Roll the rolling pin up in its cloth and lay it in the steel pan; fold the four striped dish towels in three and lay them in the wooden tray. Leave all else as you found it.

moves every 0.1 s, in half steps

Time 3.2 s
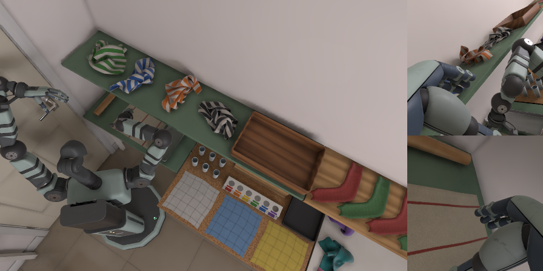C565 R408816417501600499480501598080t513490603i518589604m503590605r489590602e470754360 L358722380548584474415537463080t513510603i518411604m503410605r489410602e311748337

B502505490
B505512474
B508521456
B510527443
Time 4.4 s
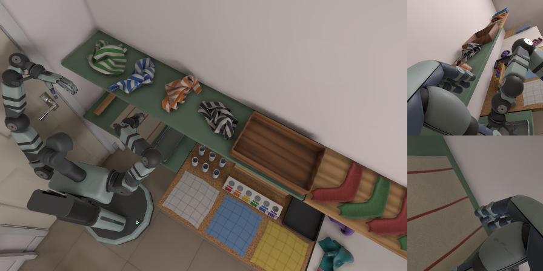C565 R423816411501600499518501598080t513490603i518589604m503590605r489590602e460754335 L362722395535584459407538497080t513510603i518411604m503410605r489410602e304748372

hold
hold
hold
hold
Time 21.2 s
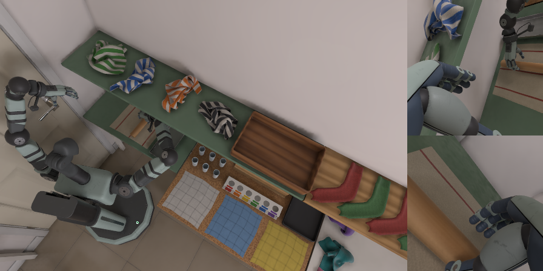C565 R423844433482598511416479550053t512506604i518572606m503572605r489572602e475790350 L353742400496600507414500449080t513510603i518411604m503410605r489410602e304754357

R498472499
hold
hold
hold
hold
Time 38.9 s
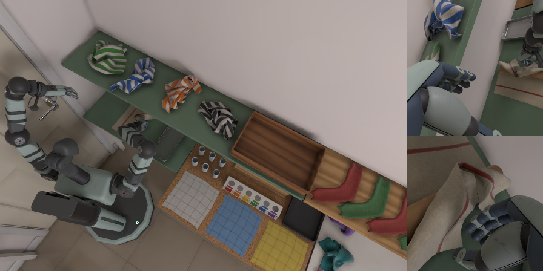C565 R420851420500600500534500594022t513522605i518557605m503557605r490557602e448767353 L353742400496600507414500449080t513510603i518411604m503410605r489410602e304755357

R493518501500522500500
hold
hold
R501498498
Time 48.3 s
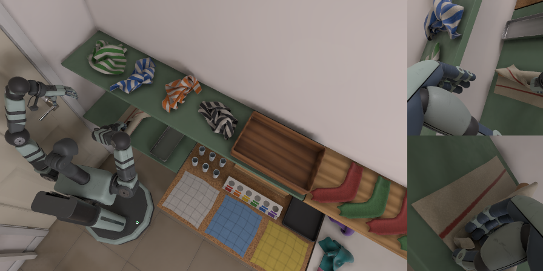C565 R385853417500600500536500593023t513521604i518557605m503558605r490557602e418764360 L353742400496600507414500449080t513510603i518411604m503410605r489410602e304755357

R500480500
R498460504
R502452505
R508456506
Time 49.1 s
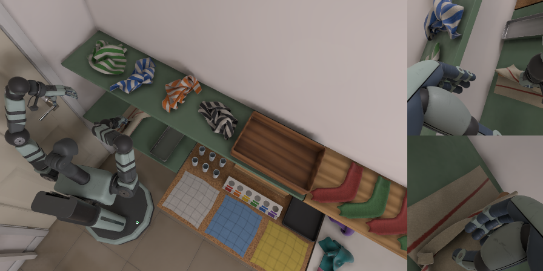C565 R390840421500600500536500593023t513522604i518557606m503558605r490557602e423761354 L353742400496600507414500449080t513510603i518411604m503410605r489410602e304755357

R519480508
R508492502500500500500
hold
hold
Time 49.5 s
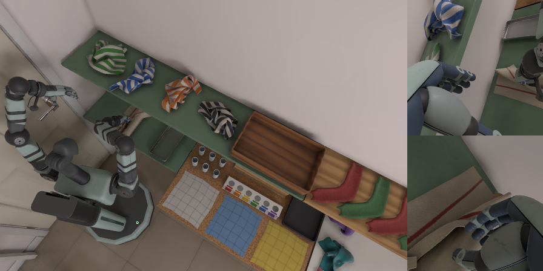C565 R393837422500600500536500593023t513522604i518557606m503558605r490557602e425760353 L353742400496600507414500449080t513510603i518411604m503410605r489410602e304755357

R529498513500498500500
R560496528500494500500
R577496534500492500500
R577496534500492500500
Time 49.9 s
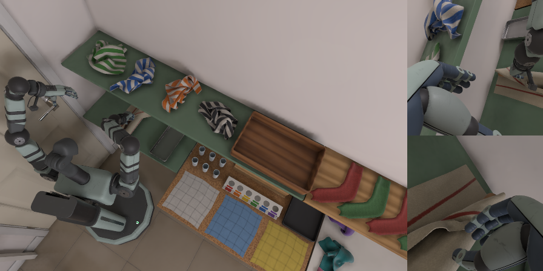C565 R402837427500600500533500594023t513522604i518557606m503558605r490557602e433762353 L353742400496600507414500449080t513510603i518411604m503410605r489410602e304755357

R575496534500494500500
R575496534502494501500
R576500527503492499500
R576504523501490498500e556522498
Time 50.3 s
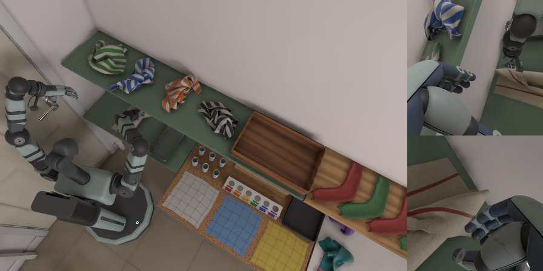C565 R418836434499600500528500596023t513522604i518557606m503558605r490557602e443765353 L353742400496600507414500449080t513510603i518411604m503410605r489410602e304755357

R576508518500488500500
R575512513500486500500
R547508505
hold
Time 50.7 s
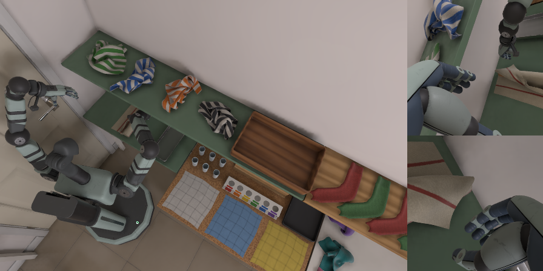C565 R432839437499600500520500598023t513522604i518557606m503558605r490557602e453769351 L353742400496600507414500449080t513510603i518411604m503410605r489410602e304755357

R498498499
hold
R499500502500502500500t500501500i500499500m500499500r500499500
R499514515500512500500t500504499i500497499
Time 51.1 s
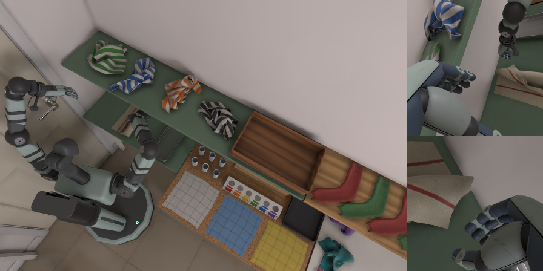C565 R432839438500600500520500598023t513522604i518557606m503557605r490557602e453769352 L353742400496600507414500449080t513510603i518411604m503410605r489410602e304755357

R495530531500524500500t500501500i500499500
R492538541500530500500
R492538541500528500500
R489540537500522500500
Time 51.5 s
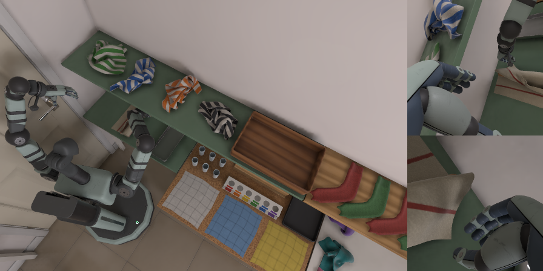C565 R431846445499600500538501592021t513523604i518556605m503557605r490557602e445772362 L353742400496600507414500449080t513510603i518411604m503410605r489410602e304755357

R487538532500514500500
R491524518
R497508505503502499500
hold
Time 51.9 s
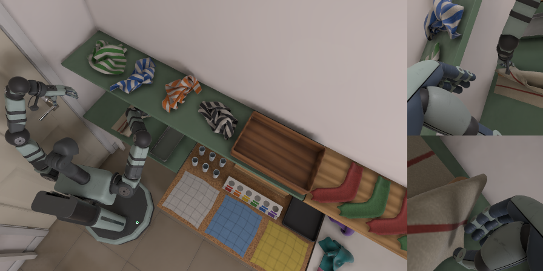C565 R429852450500600499544501590021t513523604i518556605m503557605r490557602e441775368 L353742400496600507414500449080t513510603i518411604m503410605r489410602e304755357

hold
hold
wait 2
R499496497
hold
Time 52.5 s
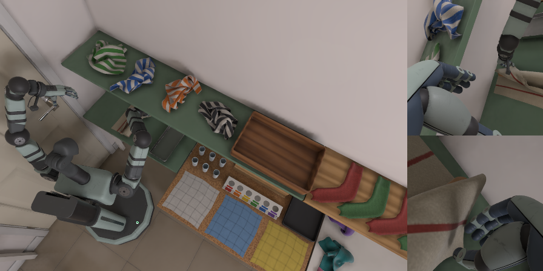C565 R429851450500600500544500590021t513523604i518556605m503557605r490557602e441775368 L353742400496600507414500449080t513510603i518411604m503410605r489410602e304755357

hold
hold
R501502498
R501506498
R501508498
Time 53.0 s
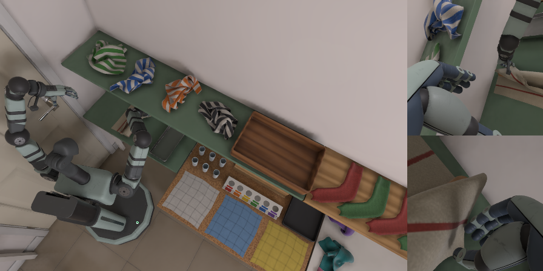C565 R429852450500600500544500590021t513523604i518556605m503557605r490557602e441775368 L353742400496600507414500449080t513510603i518411604m503410605r489410602e304755357

R501510498
R499510497
R499510497
R499510497
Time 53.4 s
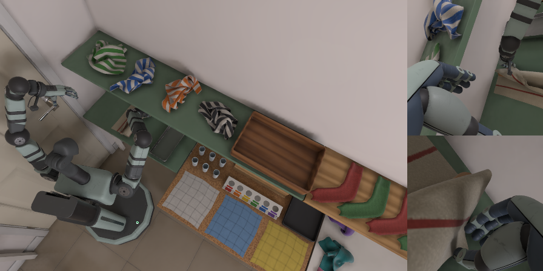C565 R430854450500600500544500590021t513523604i518556605m503557605r490557602e441776369 L353742400496600507414500449080t513510603i518411604m503410605r489410602e304755357

R501510498
R501510498
R501510498
R501498498
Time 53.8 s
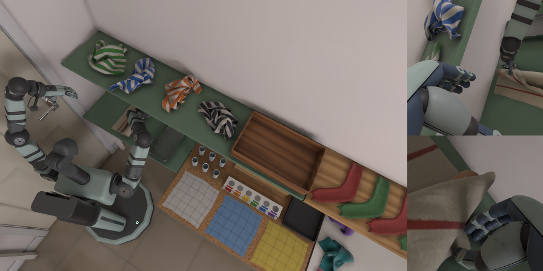C565 R430855450500600501544499590021t513523604i518556605m503557605r490557602e442777369 L353742400496600507414500449080t513510603i518411604m503410605r489410602e304755357

hold
R500500500
hold
Ri500501500
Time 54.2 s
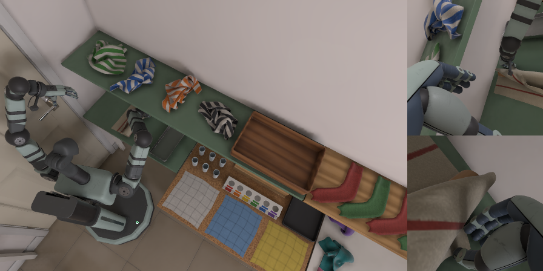C565 R430855450500600500544500590021t513523604i518556605m503557605r490557602e442777369 L353742400496600507414500449080t513510603i518411604m503410605r489410602e304755357

hold
Ri500499500r500499500
R499500497t500504500i500496500m500496500r500495500
R499502497i500495500r500494500
R499504497t500504500i500495500m500496500r500494500
Rt500504500i500495500m500495500r500494500
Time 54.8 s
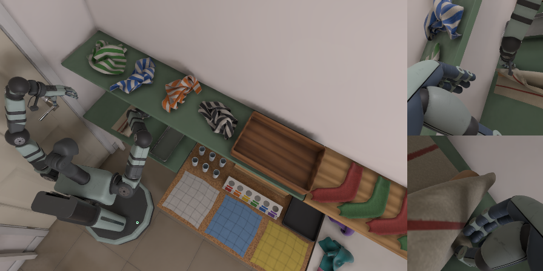C565 R430855450500600501544499590014t513526604i518552605m503553605r490552602e442777369 L353742400496600507414500449080t513510603i518411604m503410605r489410602e304755357

Rt500504500i500495500r500494500
Rt500504500i500495500m500495500r500494500
R499506497t500504500i500494500m500495500r500494500
Rt500505500i500494500m500495500r500494499
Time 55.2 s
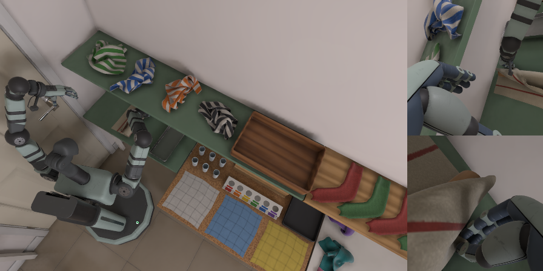C565 R430855450500600501544499590004t513530605i518546606m503547605r490544603e442777369 L353742400496600507414500449080t513510603i518411604m503410605r489410602e304755357

R499506497497500501500t500505500i500494499m500495500r500494499
Rt500505500i500493498m500495500
Rt500507500i500497499m500495500
Rt500502499m500494499
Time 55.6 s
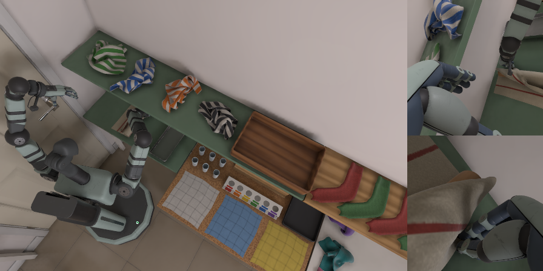C565 R429855450499600500544500590000t513532606i518544606m503543606r489538602e441777369 L353742400496600507414500449080t513510603i518411604m503410605r489410602e304755357

R500506496t501513496i499491497m500495498
Rt502525489i498484493m501492495
Rt504535482i497479490m501490494
R502504496t504535481
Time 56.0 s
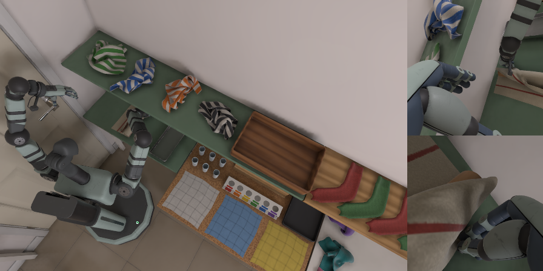C565 R429855450499600500544500590000t512533606i518542606m503542606r490538602e441777369 L353742400496600507414500449080t513510603i518411604m503410605r489410602e304755357

hold
hold
hold
hold
R501506498
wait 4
R499504497
hold
hold
hold
R502492496
